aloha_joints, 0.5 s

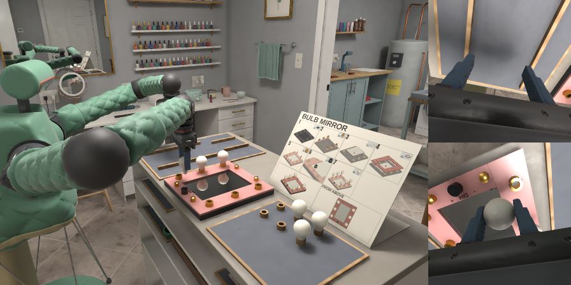R joints -43 119 58 128 112 -86 -122, 573 -289 98, 0 0 -100, -4 100 0, 43. L joints 103 32 -80 116 -73 100 -83, 610 8 133, 0 0 -100, 18 -98 0, 78. Torso joints 489. Base. Camera 308 -1269 552, 34 87 -35, 93 -37 -2
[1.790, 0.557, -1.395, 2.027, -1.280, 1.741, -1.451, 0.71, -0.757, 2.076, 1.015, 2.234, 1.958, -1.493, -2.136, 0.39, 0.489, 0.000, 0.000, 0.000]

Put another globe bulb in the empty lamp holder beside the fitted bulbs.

[1.790, 0.556, -1.395, 2.027, -1.280, 1.741, -1.450, 0.71, -0.829, 2.104, 1.094, 2.282, 1.955, -1.479, -2.763, 0.35, 0.489, 0.000, 0.000, 0.000]
